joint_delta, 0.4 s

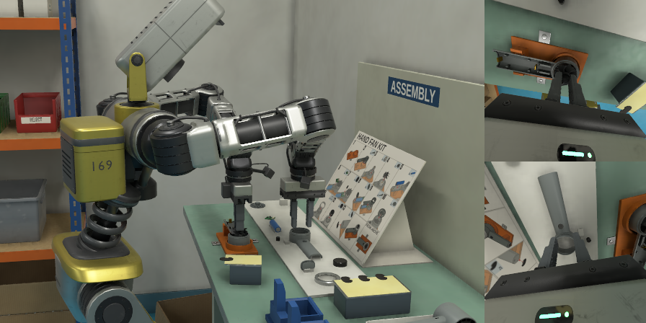R joints 101 14 -118 85 -75 66 -10, 468 -45 70, 0 0 -100, -97 26 0, 30. L joints 96 15 -107 117 -93 73 -94, 308 7 72, 0 0 -100, -27 -96 0, 14. Torso joints 367. Base. Camera -391 -1391 604, 44 87 -23, 89 -45 1

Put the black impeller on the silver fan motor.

R498499501495502501495500 L476493480485474485498494
